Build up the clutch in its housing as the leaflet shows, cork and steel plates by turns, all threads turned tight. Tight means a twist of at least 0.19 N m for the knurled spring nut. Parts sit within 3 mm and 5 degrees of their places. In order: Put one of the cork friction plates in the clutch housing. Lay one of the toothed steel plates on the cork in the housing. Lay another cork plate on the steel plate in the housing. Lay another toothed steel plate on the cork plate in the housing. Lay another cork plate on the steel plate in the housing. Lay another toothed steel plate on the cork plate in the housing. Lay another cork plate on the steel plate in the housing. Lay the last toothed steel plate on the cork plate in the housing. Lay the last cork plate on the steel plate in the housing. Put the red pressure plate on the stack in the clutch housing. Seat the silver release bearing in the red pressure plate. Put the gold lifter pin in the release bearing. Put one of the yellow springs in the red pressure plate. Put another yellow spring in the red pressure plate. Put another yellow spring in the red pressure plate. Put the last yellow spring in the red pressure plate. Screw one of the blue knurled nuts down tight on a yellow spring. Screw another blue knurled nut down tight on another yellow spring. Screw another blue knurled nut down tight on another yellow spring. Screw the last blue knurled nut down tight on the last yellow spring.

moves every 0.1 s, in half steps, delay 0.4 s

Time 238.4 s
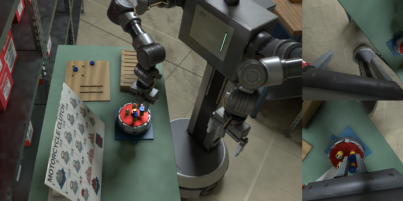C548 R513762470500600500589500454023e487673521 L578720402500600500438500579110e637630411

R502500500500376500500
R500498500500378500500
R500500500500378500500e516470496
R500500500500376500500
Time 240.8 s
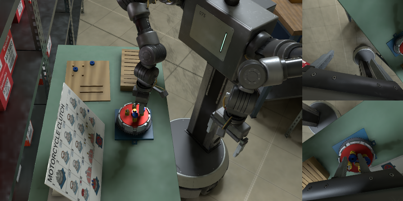C548 R513762470500600500501500400031e496656519 L578719402500600500438500579110e637630411

R500500502
R500500502500500500500
hold
R500500500500526500480
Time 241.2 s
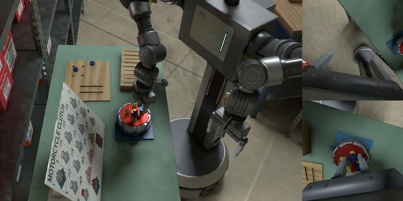C548 R513762470500600500552500415031e498654518 L578719402500600500438500579110e637630411

R500500500500574500500
R500500500500610500500
R498500500500620500500
R498500500500622500500
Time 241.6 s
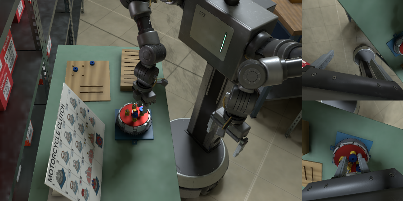C548 R513762470500600500548500412031e498654519 L578719402500600500438500579110e637630411

R498500500500624500500
R498500502500624500500
R498500502500624500500
R498500502500624500500
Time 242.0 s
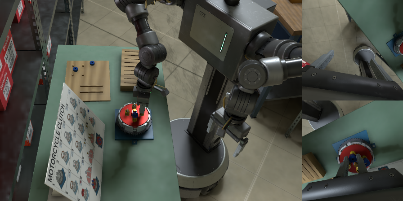C548 R513762470500600500480500402024e494658519 L578720402500600500438500579110e638630411

R498500502500624500500
R498500502500624500500
R498500502500622500500e492522502
R500500502500624500500e500502500
